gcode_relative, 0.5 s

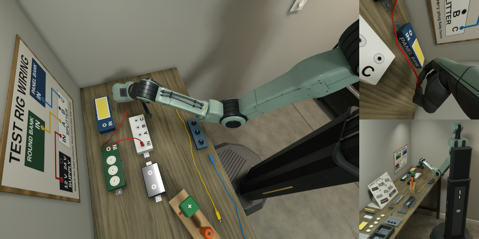R 717 276 62, 41 -51 -76, 75 66 -5, 0, tips 22 42 128, 27 68 131, 8 52 78, -13 50 70. Base. Camera 236 548 738, 27 -41 -87, -79 -62 5

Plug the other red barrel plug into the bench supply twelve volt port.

G91 G1 X-72.7 Y66.4 Z60.0 A8.3 B17.6 C4.2 S0.1
M100 (thumb) 0.3 4.6 -3.0
M100 (index) 0.1 -4.4 -3.9
M100 (middle) 0.0 0.7 -1.1
M100 (ring) 0.0 1.5 -1.3
